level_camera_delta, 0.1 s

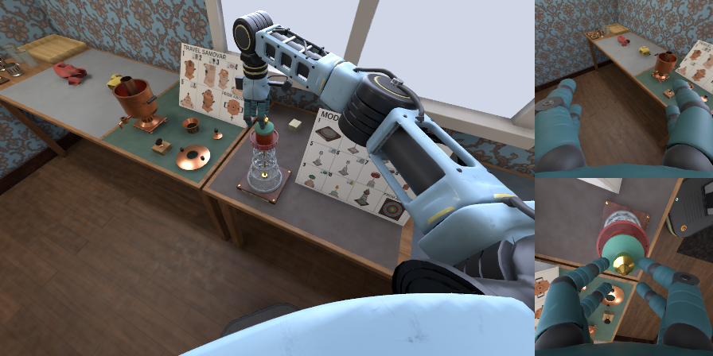R -27 406 509, 1 100 -2, -16 -2 -99, 33, tips 19 -25 131, 19 25 131, -19 24 131, -19 -24 131. L -604 213 168, -43 38 82, 88 0 47, 112, tips 19 66 131, 19 -66 131, -19 -66 131, -19 66 131. Base. Head -18 54. Camera 722, 0 81 59, 100 0 0

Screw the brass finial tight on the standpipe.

R502500488500425500499t500500500i500500500m500500500r500500500 L500500500i500500500m500500500r500500500 E500500
